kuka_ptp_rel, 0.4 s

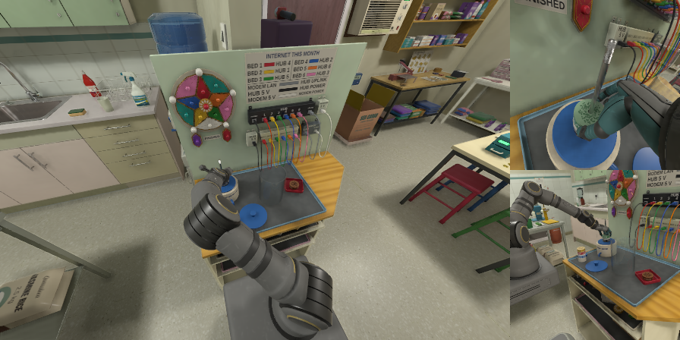R joints -53 51 -47 93 -7 14 107, 629 104 146, 45 27 -85, 51 -86 0, 34, tips 13 7 104, 13 70 106, 6 37 53. Torso joints 569. Base. Head -18 44. Camera 18 134 765, 68 -22 -69, -31 -95 0

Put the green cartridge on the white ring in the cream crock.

PTP_REL {A1 -0.08, A2 0.05, A3 -0.04, A4 0.11, A5 0.04, A6 -0.10, A7 0.05}
GRIP(42.5)
SET_thumb({thumb_x -0.2, thumb_y -5.6, thumb_z 0.0})
SET_index({index_x -0.1, index_y 6.9, index_z 0.0})
SET_middle({middle_x 0.0, middle_y 0.2, middle_z 2.7})
